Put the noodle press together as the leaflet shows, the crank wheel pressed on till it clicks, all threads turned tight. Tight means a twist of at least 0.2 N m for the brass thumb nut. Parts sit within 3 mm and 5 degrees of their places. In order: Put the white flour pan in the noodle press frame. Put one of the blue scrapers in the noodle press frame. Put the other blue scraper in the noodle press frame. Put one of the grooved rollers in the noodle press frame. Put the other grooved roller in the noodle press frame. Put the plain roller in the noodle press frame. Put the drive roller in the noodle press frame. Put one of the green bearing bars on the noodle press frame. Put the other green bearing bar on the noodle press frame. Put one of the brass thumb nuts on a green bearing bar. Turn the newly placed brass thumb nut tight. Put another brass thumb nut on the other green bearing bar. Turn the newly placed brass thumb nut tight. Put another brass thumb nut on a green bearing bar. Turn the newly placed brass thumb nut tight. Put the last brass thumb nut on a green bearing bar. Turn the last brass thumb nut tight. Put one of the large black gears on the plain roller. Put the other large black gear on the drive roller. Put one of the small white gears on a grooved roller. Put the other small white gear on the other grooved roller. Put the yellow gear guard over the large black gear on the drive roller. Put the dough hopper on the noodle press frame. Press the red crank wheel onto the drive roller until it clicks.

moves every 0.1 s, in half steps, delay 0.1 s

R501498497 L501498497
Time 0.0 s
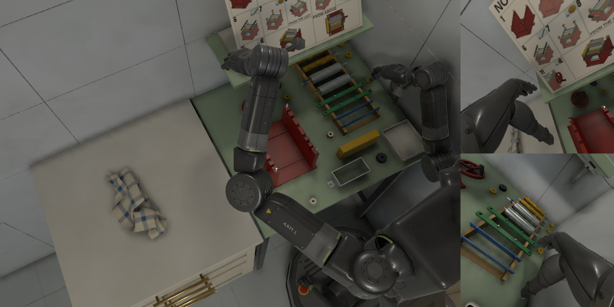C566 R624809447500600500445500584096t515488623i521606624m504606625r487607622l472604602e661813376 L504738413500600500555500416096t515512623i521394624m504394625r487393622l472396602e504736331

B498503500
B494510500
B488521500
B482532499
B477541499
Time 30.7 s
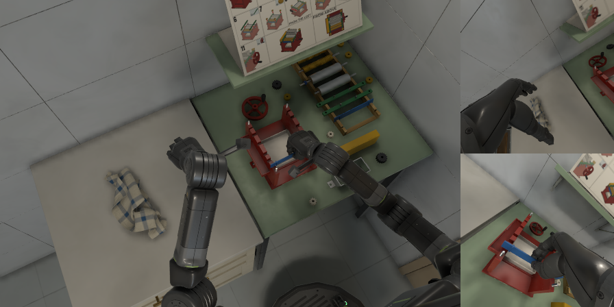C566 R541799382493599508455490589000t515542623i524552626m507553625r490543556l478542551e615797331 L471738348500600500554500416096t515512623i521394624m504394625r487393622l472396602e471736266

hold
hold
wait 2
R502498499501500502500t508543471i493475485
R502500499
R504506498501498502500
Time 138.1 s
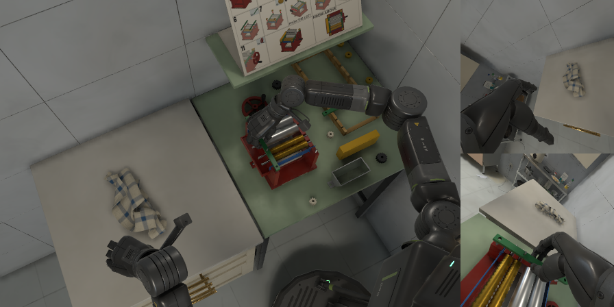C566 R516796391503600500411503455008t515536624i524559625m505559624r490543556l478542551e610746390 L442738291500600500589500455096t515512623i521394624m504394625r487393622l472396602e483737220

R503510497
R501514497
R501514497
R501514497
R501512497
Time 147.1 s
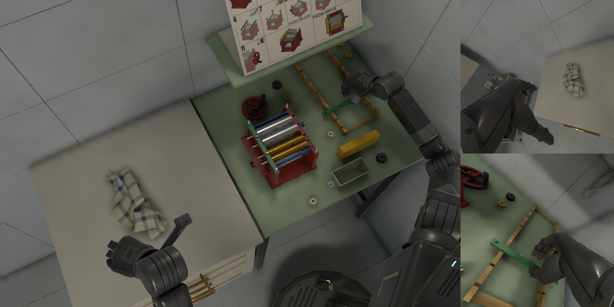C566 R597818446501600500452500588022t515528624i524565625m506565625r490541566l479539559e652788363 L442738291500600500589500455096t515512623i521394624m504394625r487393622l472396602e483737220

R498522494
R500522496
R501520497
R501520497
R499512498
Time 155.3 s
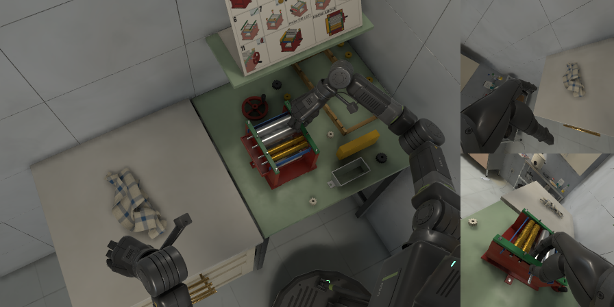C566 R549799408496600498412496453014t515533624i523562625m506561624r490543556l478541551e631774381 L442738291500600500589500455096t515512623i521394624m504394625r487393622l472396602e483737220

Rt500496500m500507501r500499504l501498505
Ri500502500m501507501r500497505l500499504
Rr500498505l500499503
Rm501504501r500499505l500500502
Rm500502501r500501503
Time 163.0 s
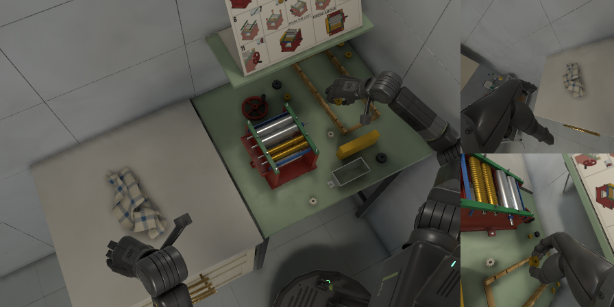C566 R578793425509597524407499537019t515529624i523564625m506564625r490543556l478542551e657776368 L442738291500600500589500455096t515512623i521394624m504394625r487393622l472396602e483737220

R406484394496456502500t502513496i499493498m500495498
R405488392499456503500
R404490395499458503500t501511497m500495498
R410492399499460503500
R422494413496466502500t501513496i499492497
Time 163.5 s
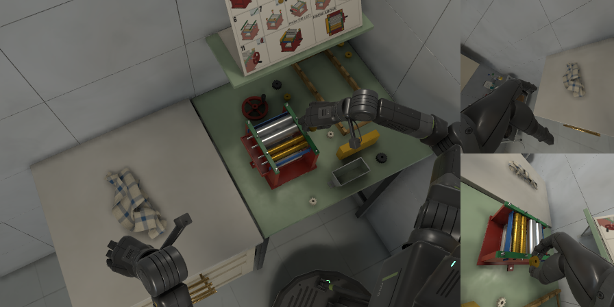C566 R554791399500597525400499502019t515530624i523564626m507564625r490543556l478542551e651767376 L442738291500600500589500455096t515512623i521394624m504394625r487393622l472396602e483737220

R433496424496470502500m500495498e445490525
R431500423497468503500t501514496e421556509
R418504408497460503500t502516496i499491498m499493498
R422510413498460501500t502518494i498490497m499492497
R440514434498466501500i498489497
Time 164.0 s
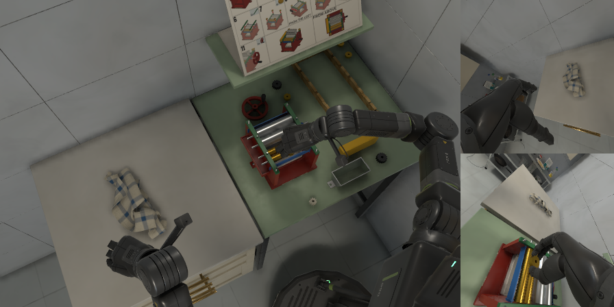C566 R535791379492597521404498472019t515530624i524564625m506564625r490543556l478542551e635769382 L442738291500600500589500455096t515512623i521394624m504394625r487393622l472396602e483737220

R467514462498476501500t502516495i498490497m500493497
R488508481t502515496
Rt502514496m500494498
Ri499491497
Rt501514496
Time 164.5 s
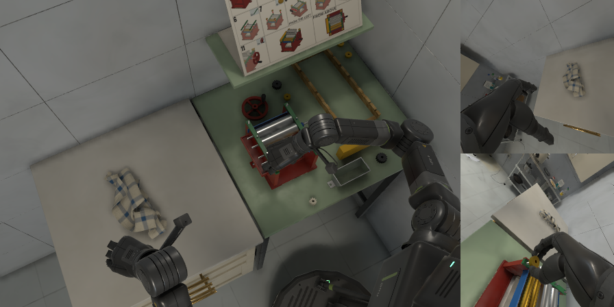C566 R527794370488598519410498456019t515530624i523564625m506564625r490543556l478542551e624775381 L442738291500600500589500455096t515512623i521394624m504394625r487393622l472396602e483737220

Rm500495498
Rt501513496i499492498
hold
hold
R503498497503500501500
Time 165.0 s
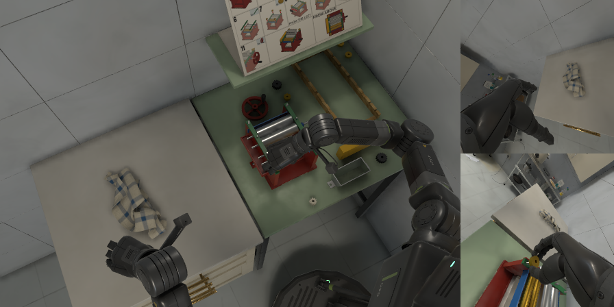C566 R527794370488598519410498456019t515530624i524564625m506564625r490543556l478542551e624775381 L442738291500600500589500455096t515512623i521394624m504394625r487393622l472396602e483737220

R503498497505500502500
R503504497
R501508497
R501512497502500499500
R501512497t502512497
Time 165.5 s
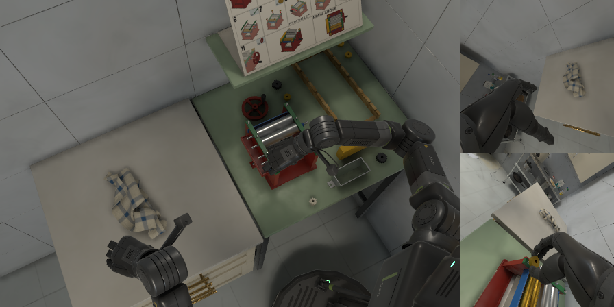C566 R527795370487597521410498456019t515530624i524564625m506564625r490543556l478542551e625775381 L442738291500600500589500455096t515512623i521394624m504394625r487393622l472396602e483737220

hold
R501502497
hold
hold
R501500497
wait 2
R501500497500512500500
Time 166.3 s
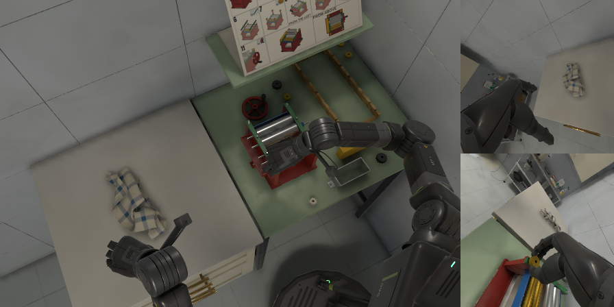C566 R527797370488597521410498456019t515530624i524564625m506564625r490543556l478542551e625776381 L442738291500600500589500455096t515512623i521394624m504394625r487393622l472396602e483737220

R499500498500526500500
R498500496500542500500
R498500496500552500500
R498500496500560500500
R498500496500562500500
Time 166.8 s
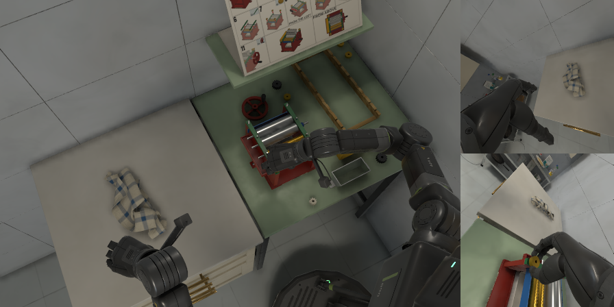C566 R527797370495597524401498489019t514529624i524563625m506564625r490543556l478542551e623779380 L442738291500600500589500455096t515512623i521394624m504394625r487393622l472396602e483737220

R497500499500562500500
R497500499500556500500
R499500498500544500500
R499500498500530500500t502509498i499495498m500497499
R501500497500516500500t501503500i500498500m500499500
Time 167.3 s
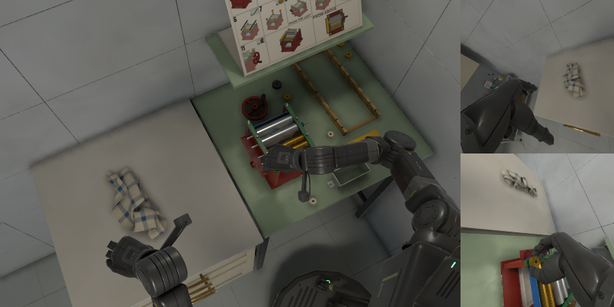C566 R526797370505597524404498528019t514529624i524563625m506563625r490543556l478542551e614783377 L442738290500600500589500455096t515512623i521394624m504394625r487393622l472396602e483737220

Rt500499500i500501500m500501500
Ri500502500m500501500
Rt500498500i500502500m500502500
Rt501498500i500503500m500502500
Rt501495500i500506500m500505500r500499501l500499501
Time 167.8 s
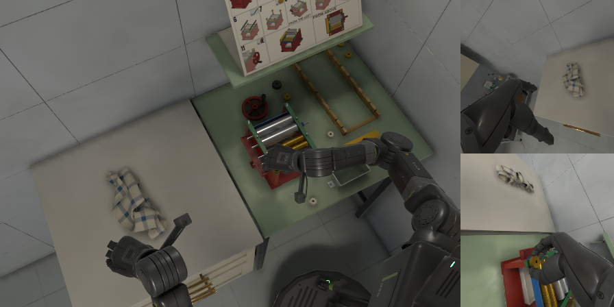C566 R526797370506597523405498532024t514527624i524565625m506566625r490543556l478542551e613784376 L442738291500600500589500455096t515512623i521394624m504394625r487393622l472396602e483737220

Rt501496500r500500503l500500503
Rr500499504l500499504
Rr500497505l501497504
R502496499498500501500m500501500r500498506l501498505
R502496504483500505500
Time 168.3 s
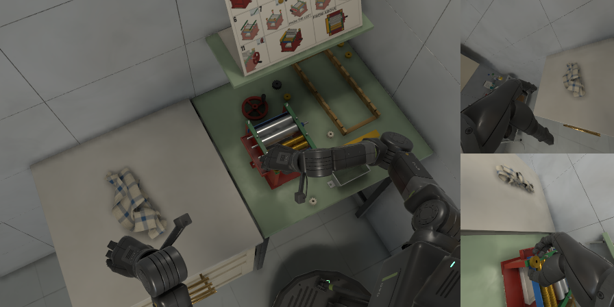C566 R527797369506597523405498532033t515523624i524571625m506570625r490541561l478539556e613784376 L442738291500600500589500455096t515512623i521394624m504394625r487393622l472396602e483737220

R502496506466498508500
R504496505464486507500r500500502l500500501
R503496503472472505500
R503496501486454504500
R502496499494442502500e513490505
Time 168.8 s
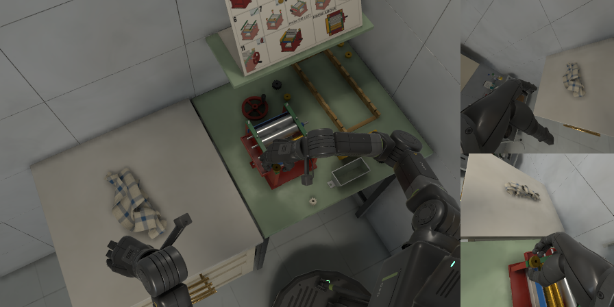C566 R527797370500600500401500515033t515523624i524571625m506571625r490540566l478539559e620783377 L442738291500600500589500455096t515512623i521394624m504394625r487393622l472396602e483737220

R499496498500434500500
R499498498500432500500
R499496498501434502500
R500498496501442502500
R498498484500464500500
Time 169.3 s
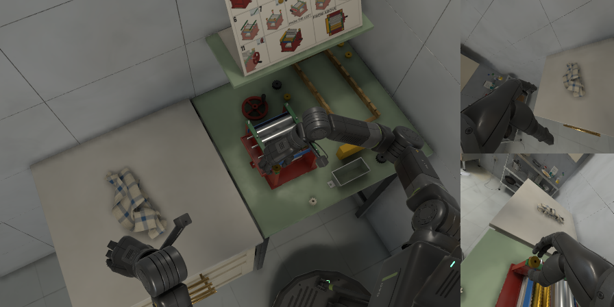C566 R526797370500600500406500466034t515523624i524571625m506571625r490540566l478539559e619781379 L442738291500600500589500455096t515512623i521394624m504394625r487393622l472396602e483737220

R493498473
R486498471
R482496477
R480496484t500503500
R480498489t501507499
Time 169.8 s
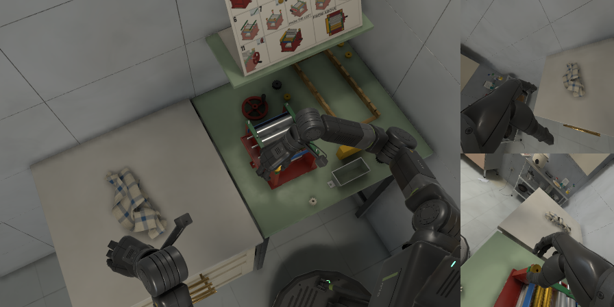C566 R524797366500600500410500456040t515516625i524571625m506571625r490540566l478539559e614781379 L442738291500600500589500455096t515512623i521394624m504394625r487393622l472396602e483737220

R480498493t500510499
R480498498t498513498
R480498504t495514498
R481498512t492514498
R488498518t489512498
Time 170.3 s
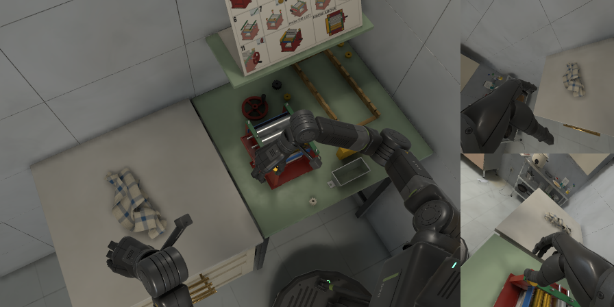C566 R520797364501600499410500456033t524523624i524571625m506571625r490540566l478539559e609782378 L442738290500600500589500455096t515512623i521394624m504394625r487393622l472396602e483737220

R492498523t487508498
R501500523t488501499
R510500520t492495500
R516498513t496494501
R518498506t499492502
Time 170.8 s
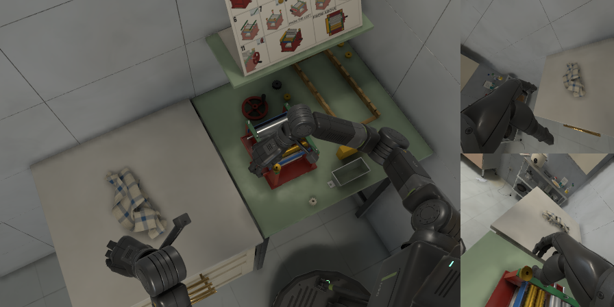C566 R519797370500600500410500456024t508532622i524571625m506571625r490540566l478539559e610781379 L442738291500600500589500455096t515512623i521394624m504394625r487393622l472396602e483737220

R520498500t502491502
R518498497t504492502
R518498490t507491502
R515498485t509493502
R513498479t510495501
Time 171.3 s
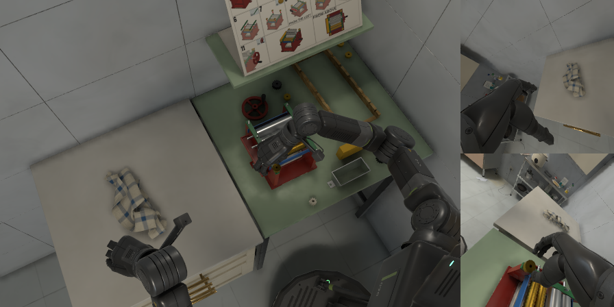C566 R523797370500600500410500456035t508521624i524571625m506571625r490540566l478539559e613780379 L442738291500600500589500455096t515512623i521394624m504394625r487393622l472396602e483737220

R507498475t510499501
R499498477t508503500
R492498480t505505500
R488498486t502506499
R486498486t500507499
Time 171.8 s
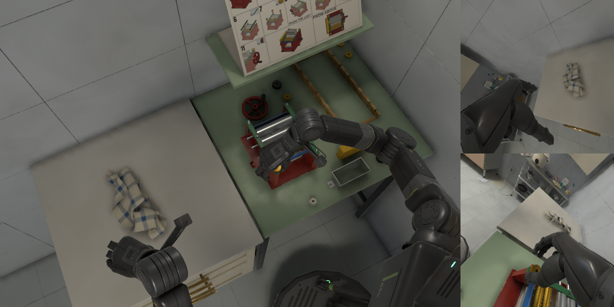C566 R523797366500600500410500456040t519516625i524571625m506571625r490540566l478539559e614781379 L442738290500600500589500455096t515512623i521394624m504394625r487393622l472396602e483737220

R484498492t498509499
R482496499t496509499
R483496505t494510499
R483498511t492509499
R488498518t490508499
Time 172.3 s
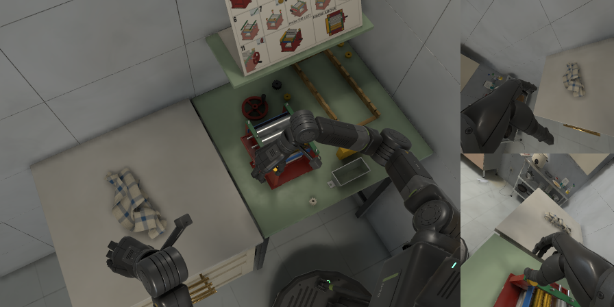C566 R520797365500600500410500456031t524525624i524571625m506571625r490540566l478539559e609782378 L442738290500600500589500455096t515512623i521394624m504394625r487393622l472396602e483737220

R492498523t487503499
R503500523t488498500
R510500520t490493500
R517500515t494490501
R519500509t497488502
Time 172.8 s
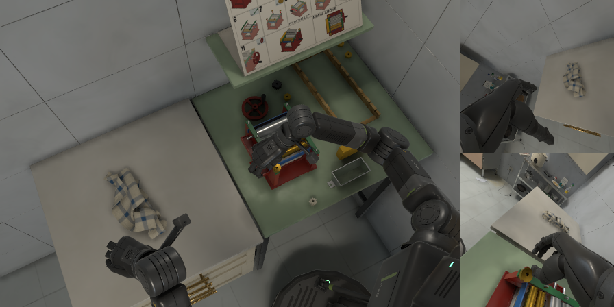C566 R519797369500600500410500456023t510533622i524571625m506571625r490540566l478539559e609781378 L442738291500600500589500455096t515512623i521394624m504394625r487393622l472396602e483737220

R521500504t501487502
R521500498t504488502
R520500492t506489502
R518498486t508493502
R511498480t509497501
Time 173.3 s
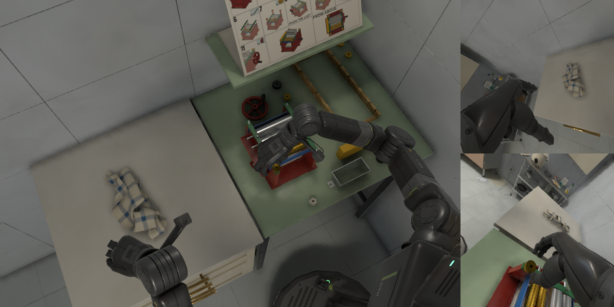C566 R523797370500600500410500456038t508518624i524571625m506571625r490540566l478539559e613781379 L442738291500600500589500455096t515512623i521394624m504394625r487393622l472396602e483737220

R505498481t507501500
R499498481t505504500
R493498483t503506500
R489498485t501506500
R486498486t499508499
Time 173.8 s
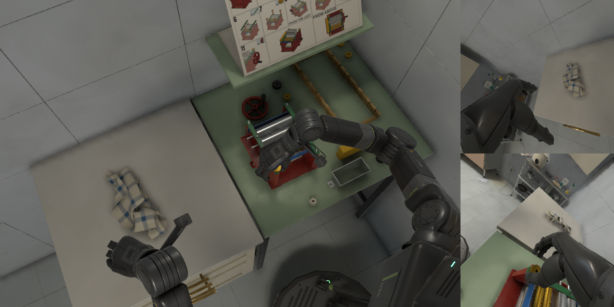C566 R523797366500600500410500456041t518515625i524571625m506571625r490540566l478539559e613781378 L442738291500600500589500455096t515512623i521394624m504394625r487393622l472396602e483737220

R484498492t498510499
R480496498t497511498
R481498506t495512498
R483498511t493510498
R488498518t490510498
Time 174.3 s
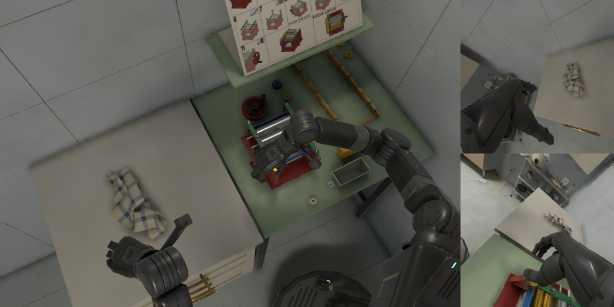C566 R520797365501600499410500456034t525522624i524571625m506571625r490540566l478539559e609782378 L442738290500600500589500455096t515512623i521394624m504394625r487393622l472396602e483737220

R492498523t488508499
R501498523t487500500
R510500520t490495501
R517498515t493492501
R520498511t497489502
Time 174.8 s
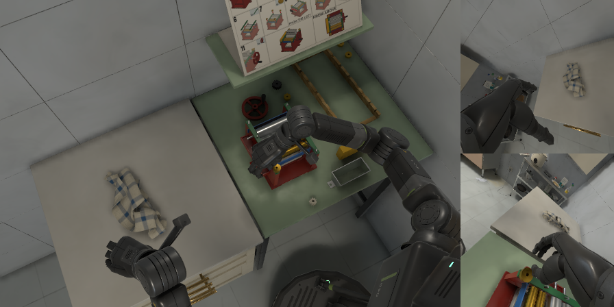C566 R519797369500600500410500456022t510534622i524571625m506571625r490540566l478539559e609781378 L442738291500600500589500455096t515512623i521394624m504394625r487393622l472396602e483737220

R521500504t500488502
R522500500t503487503
R516500496t506489502
Rt509492502
Rt509495501
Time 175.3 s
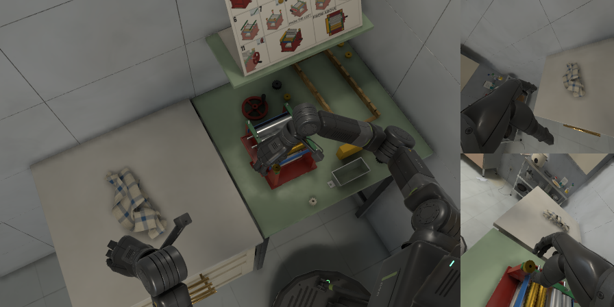C566 R522797370500600500410500456036t508520624i524571625m506571625r490540566l478539559e613780379 L442738291500600500589500455096t515512623i521394624m504394625r487393622l472396602e483737220

Rt508498501
Rt508501500
Rt507504500
R504498494t506505500
R507498491t505507499
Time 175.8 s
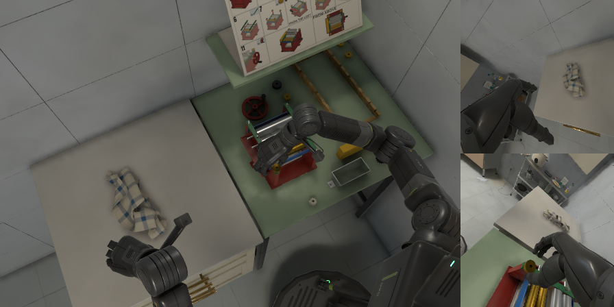C566 R522797370500600500410500456040t515516625i524571625m506571625r490540566l478539559e613780379 L442738291500600500589500455096t515512623i521394624m504394625r487393622l472396602e483737220

R509498485t504508499
R509498479t504509499
R503498477t504509499
R497498477t503510499
R492498480t502511499
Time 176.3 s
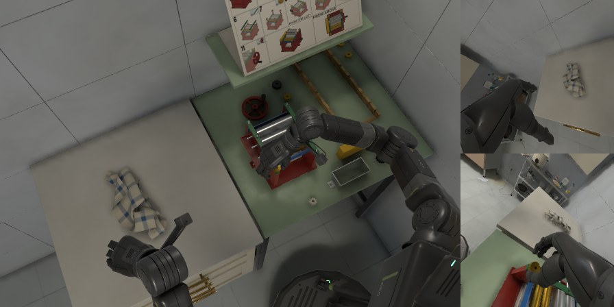C566 R524798367500600500410500456038t518518625i524571625m506571625r490540566l478539559e614781379 L442738291500600500589500455096t515512623i521394624m504394625r487393622l472396602e483737220

R487498484t500511498
R485498489t498511498
R481496495t496509498
R481496501t494507499
R484496509t493504499
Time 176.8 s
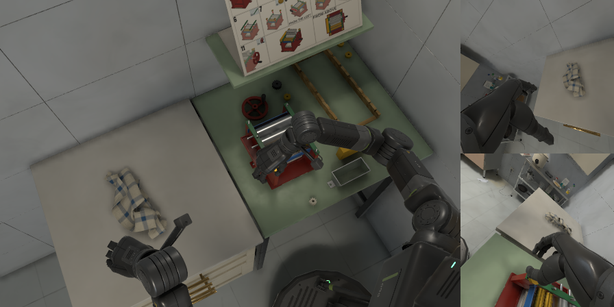C566 R521798364500600500410500456028t521528623i524571625m506571625r490540566l478539559e611782378 L442738290500600500589500455096t515512623i521394624m504394625r487393622l472396602e483737220

R488498514t492500500
R494498518t492497500
R500500520t493494501
R506500519t494492502
R510500520t495489502
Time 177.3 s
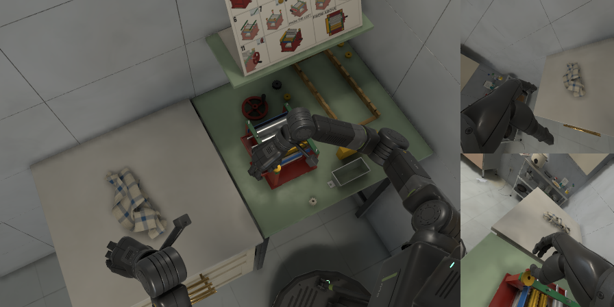C566 R518797367500600500410500456023t514533622i524571625m506571625r490540566l478539559e609781378 L442738290500600500589500455096t515512623i521394624m504394625r487393622l472396602e483737220

R517500515t497487502
R522500510t499485502
R523502503t502484503
R523502497t505485502
R521500489t508489502
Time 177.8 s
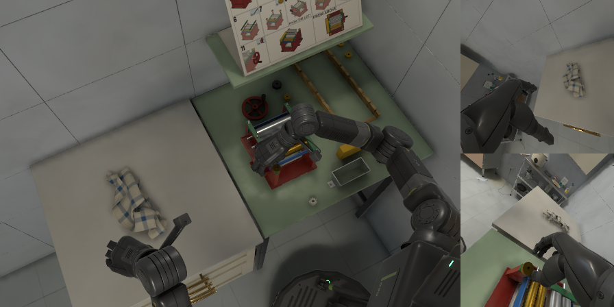C566 R521798370500600500410500456035t507521624i524571625m506571625r490540566l478539559e612781379 L442738291500600500589500455096t515512623i521394624m504394625r487393622l472396602e483737220

R517498484t508495501
R508496484t505502500
R501498482t501508499
R497498482t499508499
R495498483t499508499
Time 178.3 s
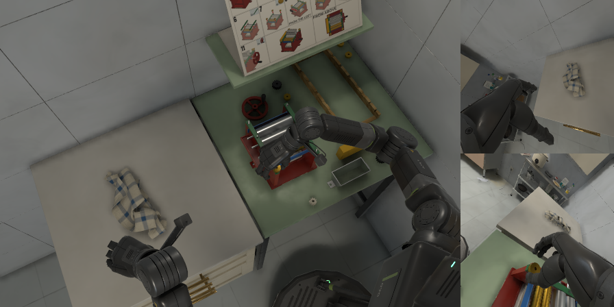C566 R524798367500600500410500456041t515515625i524571625m506571625r490540566l478539559e614781379 L442738291500600500589500455096t515512623i521394624m504394625r487393622l472396602e483737220

R489498483t500510499
R482498484t500512499
R475496487t500514499
R472496495t498516498
R472498505t495515498
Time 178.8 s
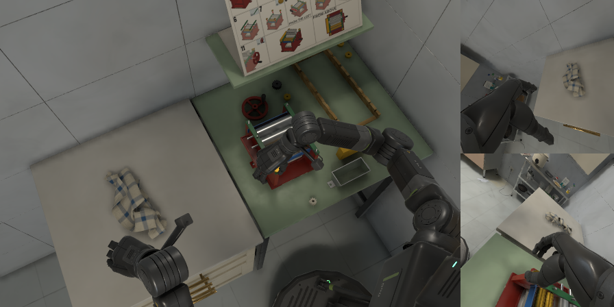C566 R521798364500600500410500456036t520520625i524571625m506571625r490540566l478539559e611782378 L442738290500600500589500455096t515512623i521394624m504394625r487393622l472396602e483737220

R478498514t493509498
R486498519t495501499
R495498519t500494501
R504496520t501492501
R512496519
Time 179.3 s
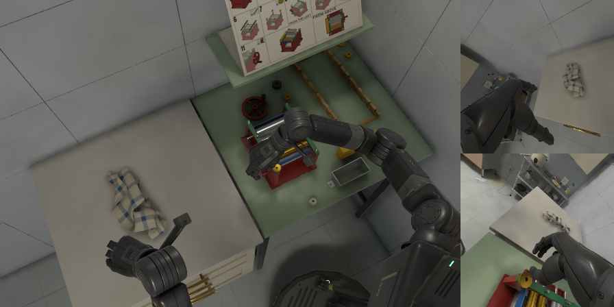C566 R516798368500600500410500456028t514528623i524571625m506571625r490540566l478539559e607781378 L442738291500600500589500455096t515512623i521394624m504394625r487393622l472396602e483737220

R520498516t501494501
R525500513t501492501
R532500510t502491502
R538500503t503490502
R542500491t504491502
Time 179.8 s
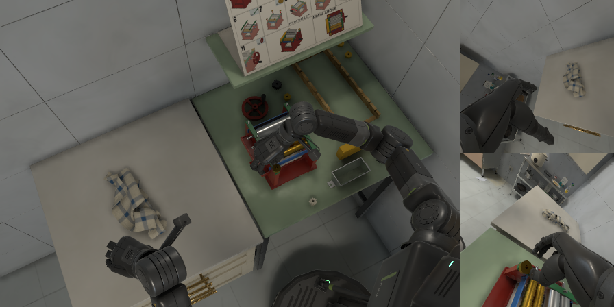C566 R521798372500600500410500456032t512524624i524571625m506571625r490540566l478539559e611780379 L442738291500600500589500455096t515512623i521394624m504394625r487393622l472396602e483737220

R534498483
R519498488t500502500
Rt499504499
Rt499504499
hold
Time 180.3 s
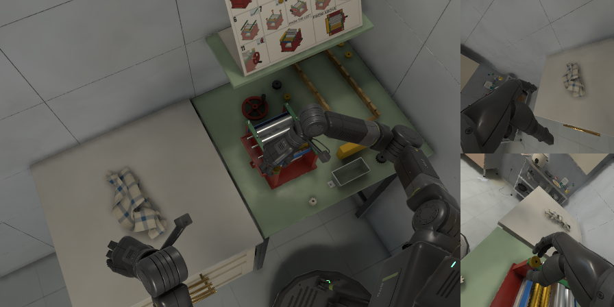C566 R527798370500600500410500456035t516521625i524571625m506571625r490540566l478539559e618780379 L442738291500600500589500455096t515512623i521394624m504394625r487393622l472396602e483737220

Rt499501500
hold
hold
R499496487
R496494476
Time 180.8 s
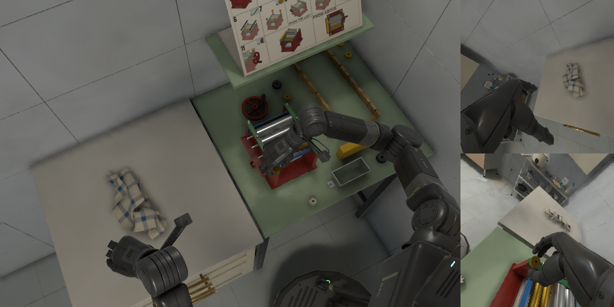C566 R526798370500600500410500456034t515523625i524571625m506571625r490540566l478539559e618780379 L442738291500600500589500455096t515512623i521394624m504394625r487393622l472396602e483737220

R491494467500498500500
R482496468
R477496475
R474496480t500503499
R474496489
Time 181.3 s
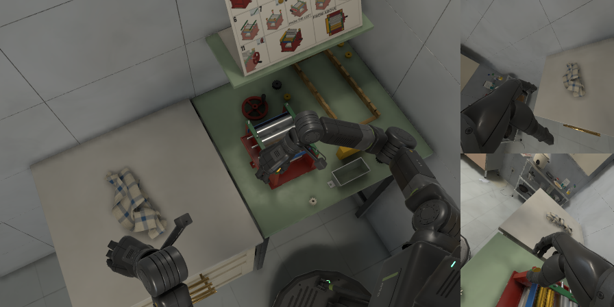C566 R523798363500600500411500455038t517518625i524571625m506571625r490540566l478539559e612781378 L442738291500600500589500455096t515512623i521394624m504394625r487393622l472396602e483737220

R474498496t498506499
R476498506t497506499
R478498516t496505499
R485498521t495502499
R493498525t497500500
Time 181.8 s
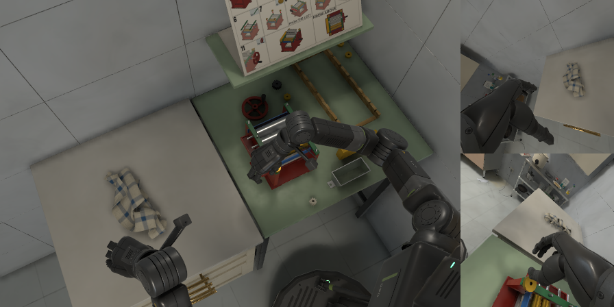C566 R517798365500600500411500455030t515526624i524571625m506571625r490540566l478539559e608782378 L442738290500600500589500455096t515512623i521394624m504394625r487393622l472396602e483737220

R503498523t498498501
R509496522t499497501
R516498517t501497501
R521498515t501495501
R526498506t502494501
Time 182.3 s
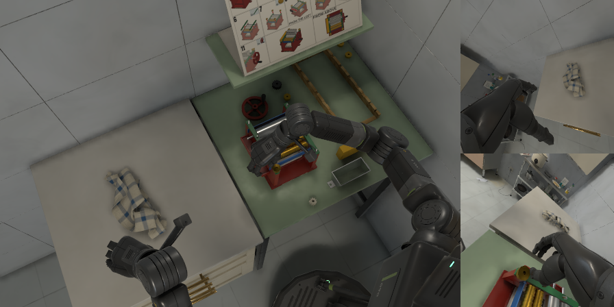C566 R518798370500600500411500455030t513526624i524571625m506571625r490540566l478539559e608780379 L442738290500600500589500455096t515512623i521394624m504394625r487393622l472396602e483737220

R527496497
R528498488t503494501e521506498
R524498479t505495500
R517498473
R508496473t504501500
